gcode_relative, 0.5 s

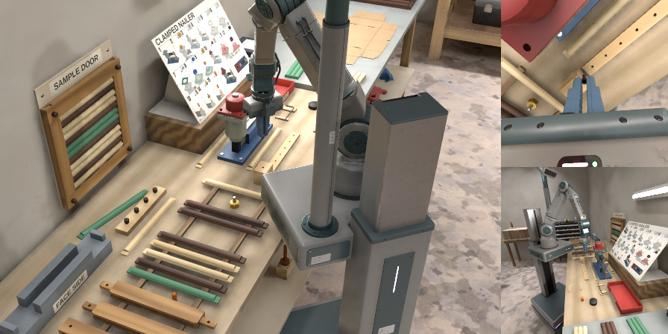R 392 137 139, 0 0 -100, 19 -98 0, 6. Base. Camera -1114 654 1179, 77 -24 -59, -31 -95 -1

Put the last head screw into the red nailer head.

G91 G1 X36.4 Y36.8 Z69.7 A0.1 B0.0 C20.1 S0.3
